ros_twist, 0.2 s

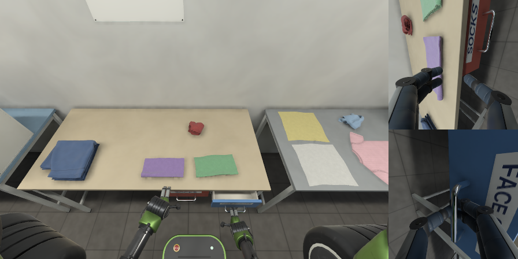R 325 -240 660, 76 -7 -64, 65 8 76, 0, tips 0 -2 141, 12 2 143, -12 2 143. L 372 150 846, 72 -1 -69, -69 6 -72, 40, tips 0 29 146, 12 -28 147, -12 -28 146. Base. Head 0 52. Camera 107 0 1762, 62 0 -78, 0 -100 0

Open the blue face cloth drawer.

right_twist: {linear: {x: -0.025, y: -0.002, z: 0.000}, angular: {x: 0.00, y: 0.03, z: 0.00}}
right_gripper: {position: 0.000}
right_thumb: {thumb_x: 0.000, thumb_y: 0.000, thumb_z: 0.000}
right_index: {index_x: 0.000, index_y: 0.000, index_z: 0.000}
right_middle: {middle_x: 0.000, middle_y: 0.000, middle_z: 0.000}
left_twist: {linear: {x: 0.000, y: 0.000, z: 0.000}, angular: {x: 0.00, y: 0.00, z: 0.00}}
left_gripper: {position: 0.040}
left_thumb: {thumb_x: 0.000, thumb_y: 0.000, thumb_z: 0.000}
left_index: {index_x: 0.000, index_y: 0.000, index_z: 0.000}
left_middle: {middle_x: 0.000, middle_y: 0.000, middle_z: 0.000}
cmd_vel: {linear: {x: 0.000, y: 0.000}, angular: {z: 0.00}}
head: {pan: 0.00, tilt: 0.00}
